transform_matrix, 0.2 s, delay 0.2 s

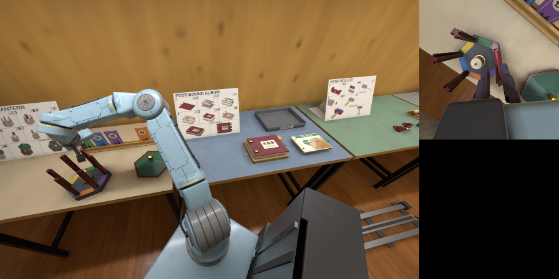R 705 47 201, 43 -1 -90, -2 -100 0, 18. Camera -18 114 680, 37 -62 -69, -86 -52 0
matrix: 0.904 -0.018 0.427 0.705 -0.014 -1.000 -0.012 0.047 0.427 0.005 -0.904 0.201; gripper: 0.018

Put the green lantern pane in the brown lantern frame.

matrix: 0.904 0.005 0.427 0.704 0.006 -1.000 -0.002 0.063 0.427 0.004 -0.904 0.201
